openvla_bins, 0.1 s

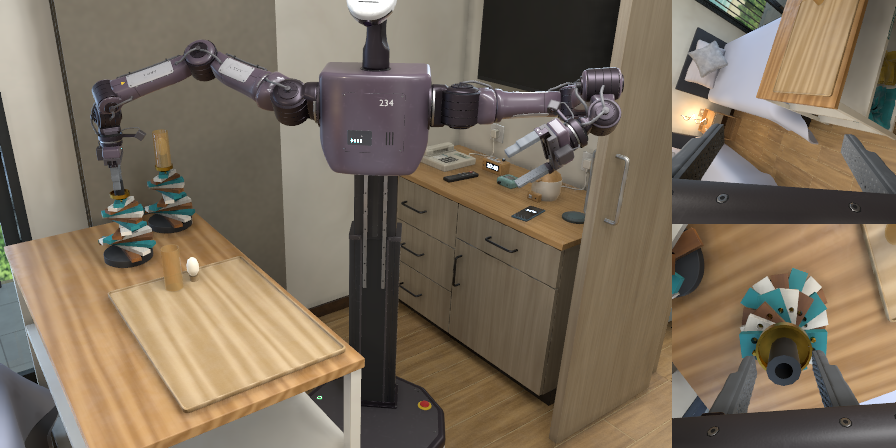R -659 -125 1981, 1 91 41, 22 40 -89, 52. L 396 -125 1438, -86 50 12, 40 49 78, 110. Base. Camera 951, 0 -91 -41

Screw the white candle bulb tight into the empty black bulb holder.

129 121 125 128 125 127 120 128 128 128 128 128 128 255 128 128 128
